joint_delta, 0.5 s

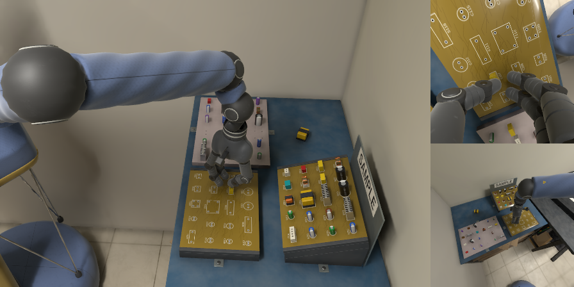R joints 15 124 -32 113 -63 29 3, 429 -743 56, -1 8 -100, -21 97 8, 7, tips 0 -13 174, 15 17 178, -15 17 178. Torso joints 549. Base. Camera -195 -1270 928, 55 50 -67, 68 -73 0

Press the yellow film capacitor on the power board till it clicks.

R493484488490508488493512t500487506i500500500m500500500 T499 B500500500
